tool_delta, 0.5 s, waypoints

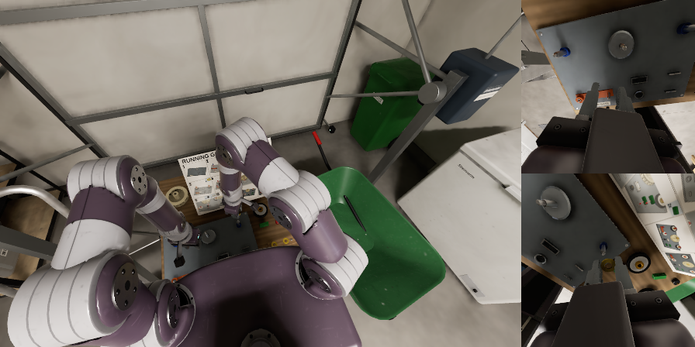R -101 779 353, 0 100 1, 23 0 97, 26. L -259 774 216, 0 100 1, 100 0 -5, 34. Base. Camera 912, 0 81 58, 100 0 0

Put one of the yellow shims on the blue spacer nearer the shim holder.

R504504502501500500492 L505497502500499500500 B484480535
